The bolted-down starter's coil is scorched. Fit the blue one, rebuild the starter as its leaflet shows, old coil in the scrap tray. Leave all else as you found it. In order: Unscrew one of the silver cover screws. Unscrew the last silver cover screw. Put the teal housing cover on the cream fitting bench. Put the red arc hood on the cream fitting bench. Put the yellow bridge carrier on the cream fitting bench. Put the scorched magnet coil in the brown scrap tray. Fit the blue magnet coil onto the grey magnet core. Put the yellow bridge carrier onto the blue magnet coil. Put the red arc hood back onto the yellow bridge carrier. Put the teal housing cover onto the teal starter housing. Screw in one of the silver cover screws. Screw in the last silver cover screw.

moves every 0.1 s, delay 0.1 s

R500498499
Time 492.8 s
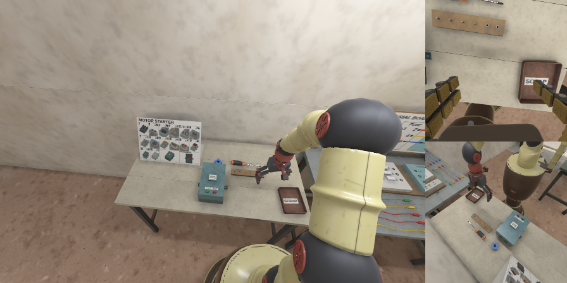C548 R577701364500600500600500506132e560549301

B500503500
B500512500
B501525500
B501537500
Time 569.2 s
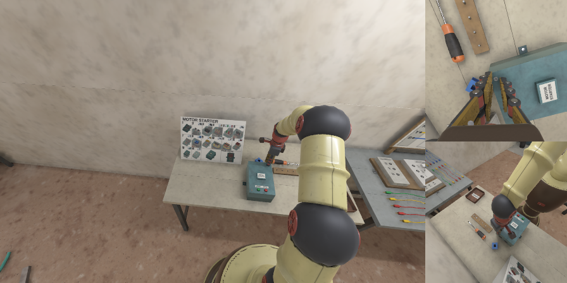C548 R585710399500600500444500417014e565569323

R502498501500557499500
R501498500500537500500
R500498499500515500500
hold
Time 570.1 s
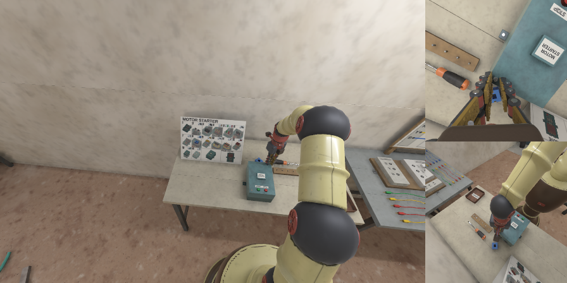C548 R585710399500600500409500459014e565570324

hold
hold
hold
hold
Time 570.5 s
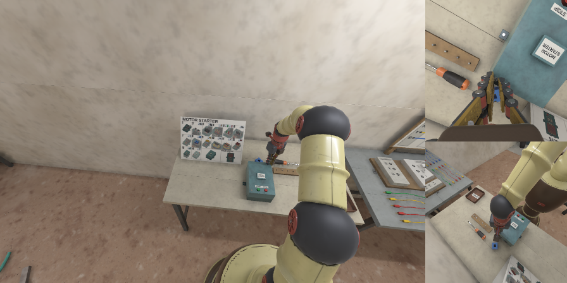C548 R585710399500600500409500459008e565570324

R499498499501496500500
R498498498501476500500
R497498497500454500500
R497498496500441500500
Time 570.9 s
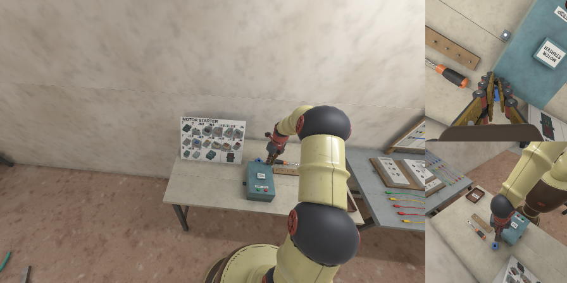C548 R585710399500600501420500440007e565569323

R497498496500439500500
R498497496500439500500
R499497495499439500500
R500497495499439500500
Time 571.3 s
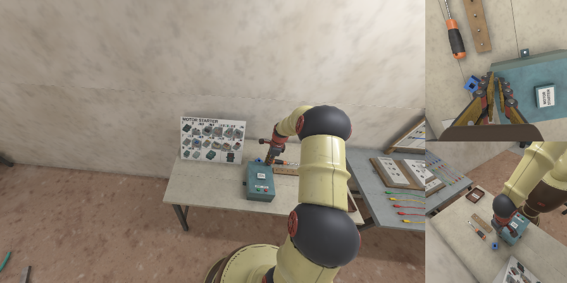C548 R584710398500600501494501400007e565568322

R500497495500439500500
R501497496500439501500
R502497496499439500500
R502497497499438500500
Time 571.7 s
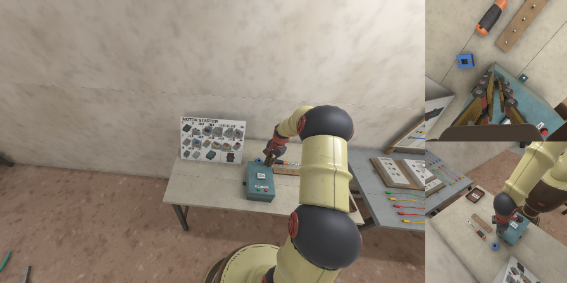C548 R585710396499600501572501430007e565568322

R502497497500438500500
R503497498500439500500
R503497499500439500500
R503497500500439500500
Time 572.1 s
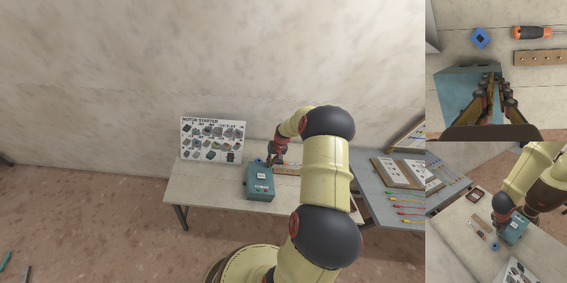C548 R586710396499600500599501510007e566568322

R502497500501439500500
R502497501501439499500
R501497502500439499500
R501496502500439500500
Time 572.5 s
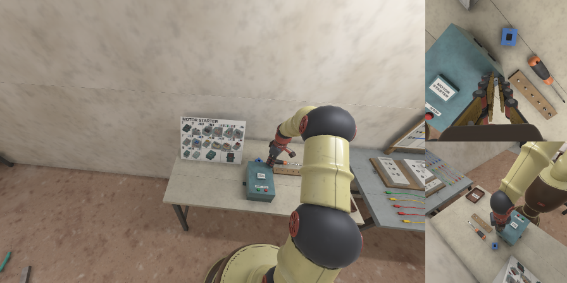C548 R587710397500600500557500582007e566568322

R500496502500439500500
R499496502501438500500
R498496502501438500500
R498496502500439500500
